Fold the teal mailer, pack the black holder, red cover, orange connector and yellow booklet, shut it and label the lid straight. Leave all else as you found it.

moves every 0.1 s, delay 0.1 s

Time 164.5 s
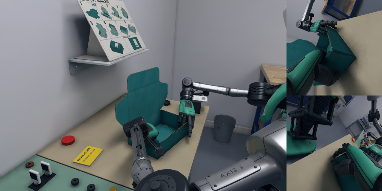C522 R554628460487599491502491400048t515553618i520586627m504648607r488557621l475561609e633582462 L504623422475589539432512427017t515467623i521434625m504436625r488437622l472436609e511571305

L499500499501500500500t504477491i499515495m500511496
L499500499t504476490i499516495m500512495l500501500
Lt505476490i499516495m500512495l500502500
Lt505475490i499516495m501512495r500505499
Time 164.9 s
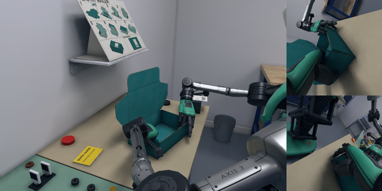C522 R554628460487599491502491400048t515553618i520586627m504648607r488556621l475561609e633582462 L503623421474588539432512428011t514463622i521437625m504438625r488438621l472438609e511571305

L500501500t506474489i499516494m501513495l500502500
L500502500t506473488i500517494r501505498
L501503500t506473487m500513494r501506498l501502499
L501504501
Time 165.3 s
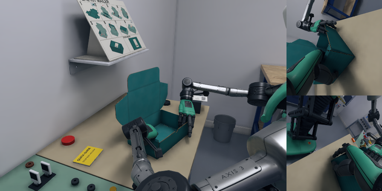C522 R554628460487599491502491400048t515553618i520586627m504648607r488556621l475561609e633582462 L503623421474588539432512428008t514462622i520439624m504440625r487440621l472440609e512571305

L501505501
hold
L502504501500500500500
hold
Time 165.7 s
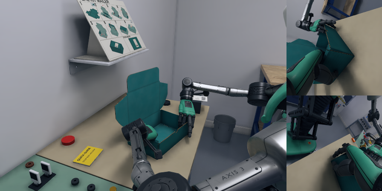C522 R554628460487599491502491400048t515553618i520586627m504648607r488556621l475561609e633582462 L503624421474588539432512428004t514461622i522442624m503442624r488441621l473440609e512571305

hold
Rt497489505i501510498m500499501r500508500
Rt496477505m500498502r501507499 Lt507475488i498513494r500505498l499501500
Rt497478504r502507499
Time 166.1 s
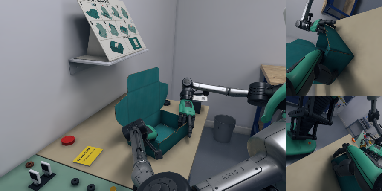C522 R554628460487599491502491400051t514552619i520588627m504647608r488558621l475561609e633582462 L503624421474588539432512428004t514461622i522442624m503442624r488441621l473440609e512571305

Rt498481501r502507498
Rt499488501m500501500r501508499 Lt507477489l501502500
Rt500491501m500501499r500508500
Rt501498501m499501499r498505502
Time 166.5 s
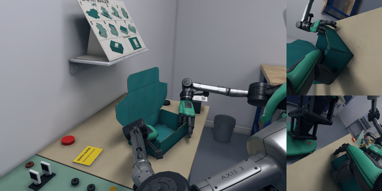C522 R554629460487599491502491400078t510528623i521596625m505647609r489567619l475561609e633582462 L503624421474588540432512428003t514460621i520442624m503442624r487441621l472440609e512571305

Rt503503501m499499500r497499502 Lt508477490l500503499
Rm498499501r498493502
Rm499499501r499493502
Rt502501500r501492500
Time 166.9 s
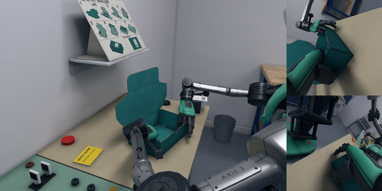C522 R554628460487599491502491400079t511528624i521596625m504647608r486569622l475561609e633582462 L503624421474588540432512428003t514460621i520442624m503442624r487441621l472441609e512571305

Rm501500500r502491498
Rr504493496
Rr503499497
Rr503506498 Lm501511494r501505498
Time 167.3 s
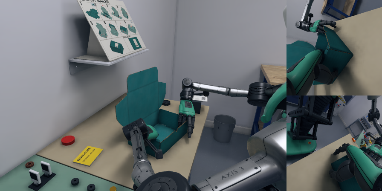C522 R554628460487599491502491400078t512528624i521596625m504647609r489560620l475561609e633582462 L503624421474588540432512428003t514460621i520441624m503442624r487442621l472441609e512571305

R501501500r502508499
R501493502500501499500r500509500
R501483505499503499500r497510502
R502475506498504504500m499499501r495508503
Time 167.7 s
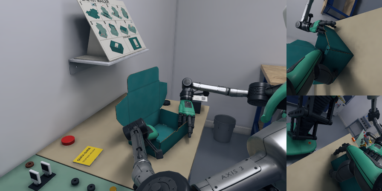C522 R554628460488599491501491400078t512528624i521596625m505647608r490566619l475561609e633582463 L504624421474588540432512428003t514460622i520442624m503442624r488442621l472441609e512571305

R503474504497505509500m499499501r496498502
R503477502495506512500r499493501l501498500 Lt507477490i500516494m501513494l500502500
R503479501494507513500r502493499l502496499 Ll501500500
R502481501492508514500m501500500r503493498l502494498
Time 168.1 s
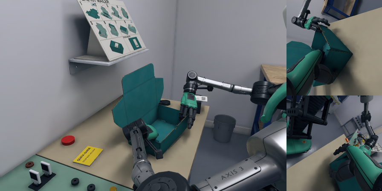C522 R554618462478597489495487401078t513528624i521596625m504646609r485570622l474563610e639582464 L503624421474588540432513428003t515460622i520441624m503442624r488443620l472443608e512571305

R502482502491508513500r504493497l503492498
R502482504490509513500r504493497l503491497 Li500519493m502514493r500503499
R501482505490510512500l504490497
R500481506490511511500r501497499l505488496
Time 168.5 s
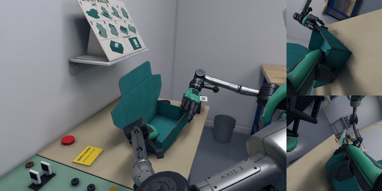C522 R553612461461590482487475404078t513528624i521596625m504646609r490563620l474562610e647585463 L505624422475588540432513428003t516458622i520439625m503442625r488443620l473443608e512572305

R500481507489511510500r498501500e518504498 Lt504480491i500521491m500516492
R501484508492509508500r496503501e514502499 Lt502474486i500520492m500511496r500501500
Rl499503501 Lt502472484i500517493m501508497
Rr499502501l496509503
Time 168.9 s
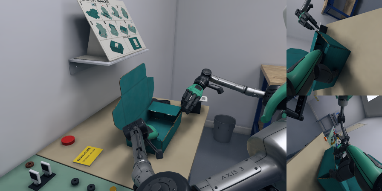C522 R553605463448582477478462410078t513528624i521596625m505646609r489563620l478551606e653586463 L504624421474588540432513428002t517458622i519440625m503443624r488445620l473443608e512572305

Rl495510503
Lt503473485i501519492m500510495r500502500
Rr500500501
Rt501489501i500499500m500487509r500510501l498513502
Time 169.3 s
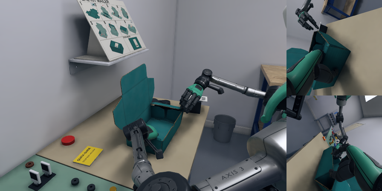C522 R553604463447581477478460411077t513529624i521596625m505646609r488565621l474561609e653587462 L503624421474588540432513428002t517457621i520439625m504442625r488444620l473443608e512571305

R501493502t502481501i500493500m499453517r500519500l499526500
R502483505i500489500m499451514 Lr501503499
R501478510500502500500i500496500m500467505l501512498 L499504499499502500500
R498481513499505500500i500496500r500503500 L499504499498503500500
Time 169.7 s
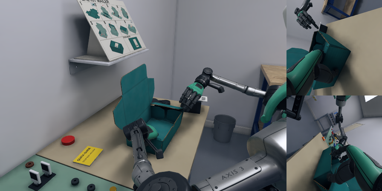C522 R553602464447581477478460411069t515513625i521589626m504605625r487582622l472584610e653586463 L503624421474588540432513427002t517457622i521439625m504442625r488444621l473443608e512571305

R494486517499508500500m500492500 L499504499498504500500
R491491519500510500500i499500500m500498500r500502500l500501500 L500504499498505501500
R491493519500511500500t501512499i500495500m500498500r500501500 L500504499498505501500
R492495517500510500500t500499500i500499500m500497500r500499500 L500504499497505501500
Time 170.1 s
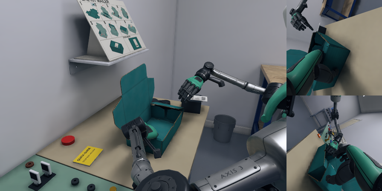C522 R551596471445581482469460414063t515510625i521586626m504591625r487585622l472587609e653584464 L503624421475588540429511430002t518457622i521438625m504442625r488445620l473443608e511571306

R495496512500506500500t500497500m500495500r500499500l500499500 L500504499497505501500
Rm500495500 L500504499497506501500
Rm500496500 L500504500498506500500
L500504500498506500500
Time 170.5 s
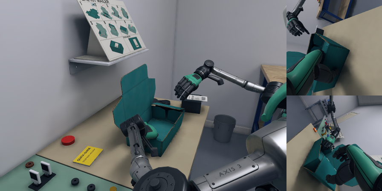C522 R549594476443581487462460417060t515510625i521584626m504586625r487585621l472587609e652583465 L503624421476589538424507436002t518457622i521438625m504443624r488446620l473443608e511571308

L500504499498505501500
L500504499498505501500
L500504499498504501500
hold
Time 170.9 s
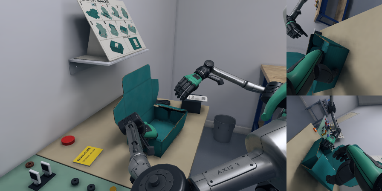C522 R549594476443581487462460417060t515510625i521584626m504585626r487585621l472586609e652583465 L503624421477590538420505440002t518457622i521438625m504443624r488447620l473443608e511571310

hold
Lt500473485r499494502l499495501
Lr500491501l499488501
Lr500491501
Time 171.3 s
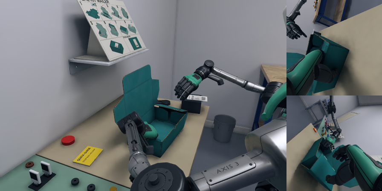C522 R549594476443581487462460417060t515510625i521584626m504585626r487585621l472586609e652583465 L503624421477590537420504441002t519457622i521438625m504443624r488446620l473441609e511571310

Lr500491500l500489500
hold
hold
hold
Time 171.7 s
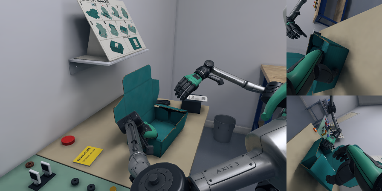C522 R549594476443581487462460417060t515510625i521584626m504585626r487585621l472586609e652583465 L503624421477590537420504441002t518457622i521438625m504443624r488434621l472427609e511571310

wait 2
R502501499500501501500 L502504499499503500500
R505502497499501501500 L502504498498504501500
R507503497498501501500 L503504498498505501500
R507503497498501501500 L503504498498506501500
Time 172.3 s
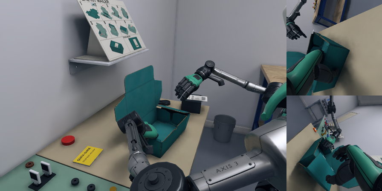C522 R550594475443581487461459417060t515510625i521584626m504585626r487585621l472587609e654584464 L503624421477590537418503442002t518457622i521438625m504443624r488433621l472426609e510571311

R506503497499502501500 L503504498498506501500
R506503496499501501500 L503504497498505501500
R506502496499501501500 L504504497497505501500
R507503497498501501500 L504504497497505501500
